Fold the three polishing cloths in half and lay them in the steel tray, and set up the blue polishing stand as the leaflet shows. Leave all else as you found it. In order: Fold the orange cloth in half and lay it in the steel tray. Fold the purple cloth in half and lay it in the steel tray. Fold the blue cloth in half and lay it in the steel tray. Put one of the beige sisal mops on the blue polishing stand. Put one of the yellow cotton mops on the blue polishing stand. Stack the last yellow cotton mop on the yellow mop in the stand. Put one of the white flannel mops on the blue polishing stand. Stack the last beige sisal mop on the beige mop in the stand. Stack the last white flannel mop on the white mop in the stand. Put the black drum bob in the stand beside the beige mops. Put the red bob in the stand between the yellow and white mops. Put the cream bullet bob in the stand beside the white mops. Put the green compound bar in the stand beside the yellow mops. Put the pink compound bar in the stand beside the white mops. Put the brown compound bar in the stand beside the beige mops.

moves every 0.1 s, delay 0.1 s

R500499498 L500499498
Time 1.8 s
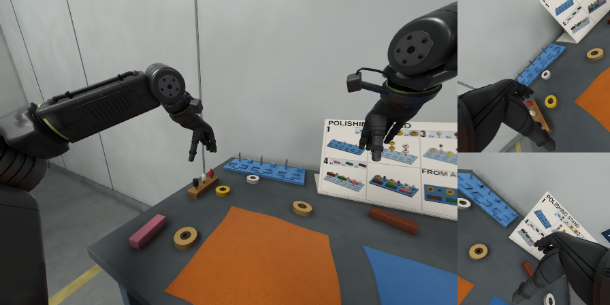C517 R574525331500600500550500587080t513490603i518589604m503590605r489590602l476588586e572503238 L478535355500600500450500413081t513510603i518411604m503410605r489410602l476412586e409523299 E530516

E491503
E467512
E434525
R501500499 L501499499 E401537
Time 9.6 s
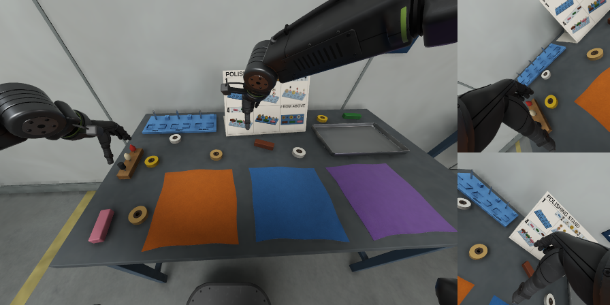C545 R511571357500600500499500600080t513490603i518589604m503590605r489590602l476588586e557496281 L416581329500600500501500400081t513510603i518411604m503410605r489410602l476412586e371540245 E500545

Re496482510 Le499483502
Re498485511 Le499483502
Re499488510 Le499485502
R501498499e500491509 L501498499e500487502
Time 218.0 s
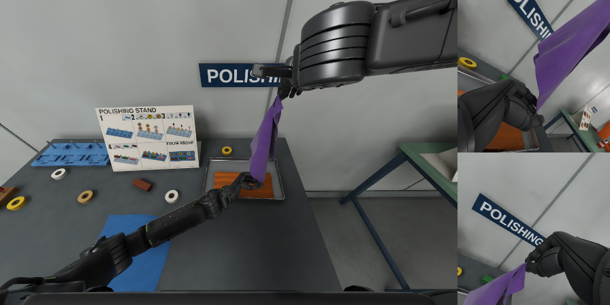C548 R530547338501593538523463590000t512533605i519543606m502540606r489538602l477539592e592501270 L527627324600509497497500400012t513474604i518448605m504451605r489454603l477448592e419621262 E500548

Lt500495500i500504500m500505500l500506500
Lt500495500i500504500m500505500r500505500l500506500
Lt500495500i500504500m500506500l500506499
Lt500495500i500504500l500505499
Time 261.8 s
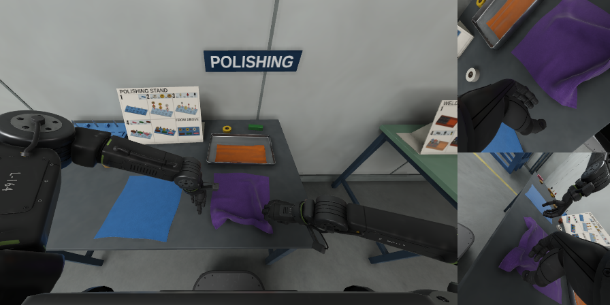C548 R537640295501599514405497530026t513520604i518558605m503559606r490559602l477560592e622576251 L471641305499584445498445416030t513482605i518440605m503440605r490439602l477438592e407553299 E500548

R504482519497517502500e484545476 L502482516513500500500
R504485516497514501500e482542481 L501485514511500500500
R503488512498512501500e482536486 L501488511509500500500
R502492508499508501500e485526491 L500492507506500499500
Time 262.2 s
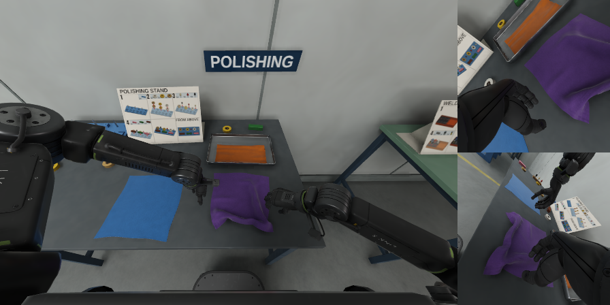C548 R538634302500600509412496548026t513520604i518558605m503559606r490559602l477560592e618590243 L472635312499591459498459409030t513482605i518440605m503440605r490439602l477438592e406549299 E500548

hold
hold
L500500499
hold
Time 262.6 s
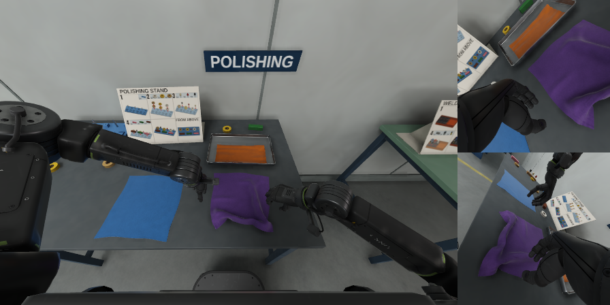C548 R538633304500600509415495552026t513520604i518558605m503559606r490559602l477560592e614597240 L472634313499593462497462407030t513482605i518440605m503440605r490439602l477438592e406548298 E500548

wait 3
R497499498500499501500
R491498497499497504500
R482497495498495509500
R473494493498493515500e496505504
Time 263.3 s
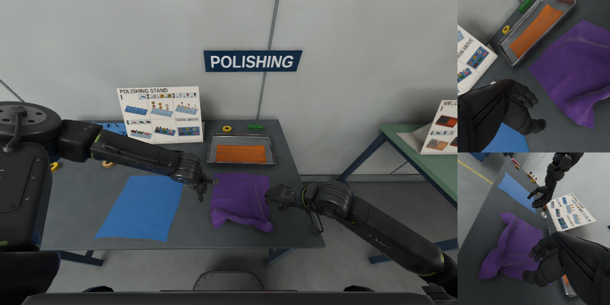C548 R537632303497600508414494551026t513520604i518558605m503559606r490559602l477560592e614597240 L472634313499593462497462407030t513482605i518440605m503440605r490439602l477438592e406548298 E500548

R465489492498491521500e496505506
R458483492498491527500e495506507
R454476493497492532500e493509508
R452469497497495537500e491510509
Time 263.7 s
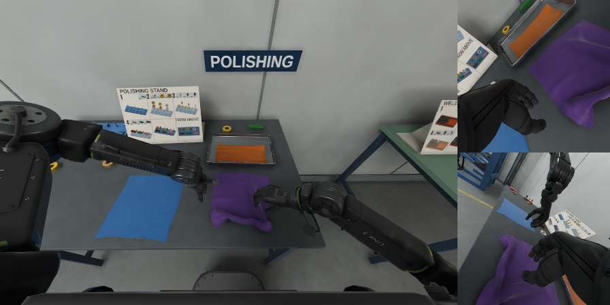C548 R523628300472596504413473542026t513520605i518558605m503559606r490559602l477560592e613599242 L472634313499593462497462407030t513482605i518440605m503440605r490439602l477438592e406548298 E500548

R453462503497499541500e490511511
R458457512496504543500e488511513
R464455522494511543500e487511516
R471458533491518540500e486510520
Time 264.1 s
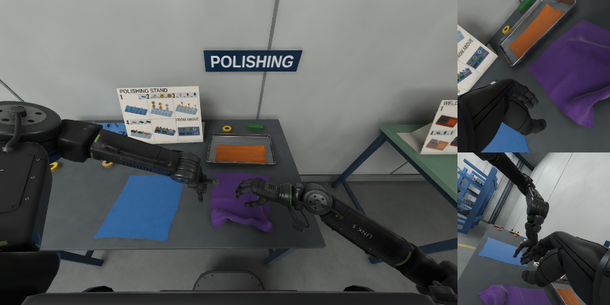C548 R507614302431573499434438544026t513520605i518559605m503559606r490559602l477560592e609602246 L472634313499593462497462407030t513482605i518440605m503440605r490439602l477438592e406548298 E500548

R477466542486523535500e486508526
R481478548481526527500e485504533
R482493550476527517500e486498541
R481511545472526504500e487488549
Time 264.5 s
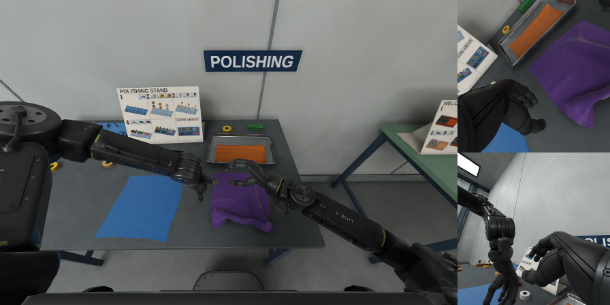C548 R498602317410541511476430567026t513520605i518559605m503559606r490559602l477560592e605604254 L472634313499593462497462407030t513482605i518440605m503440605r490439602l477438592e406548298 E500548

R482526532470522492500
R488536517471517481500
R497539504475513474500e496457551
R509537495479509470500e499450546
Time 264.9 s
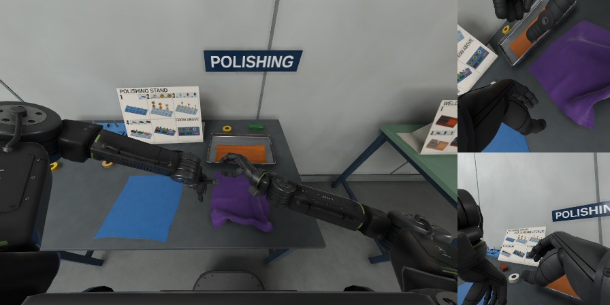C548 R492611328417554517491458590026t513520605i518559605m503559606r490559602l477560592e601599271 L472634313499593462497462407030t513482605i518440605m503440605r490439602l477438592e406548298 E500548

R521534492483508469500e500446540
R533530492486508468500e501445533
R543527493488509467500e501446526
R551522493489510467500e501448520
